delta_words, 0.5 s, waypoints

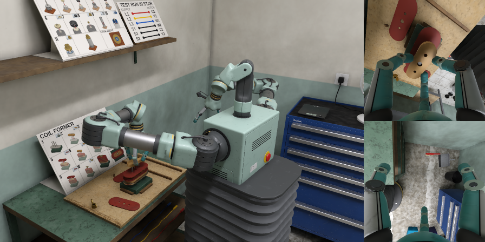R 151 672 1647, -21 91 36, 83 -2 55, 142, tips 0 -82 147, 71 41 147, -71 41 147. L -190 724 1256, -2 100 1, 89 1 46, 41, tips 0 26 145, 30 -17 147, -22 -13 145. Camera 878, 1 39 92, 100 -1 0

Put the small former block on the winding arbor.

R right 0t500500500i500500500m500500500 L down 8 away 1 tipaway 0 close 16t500497499i491505497m503502499
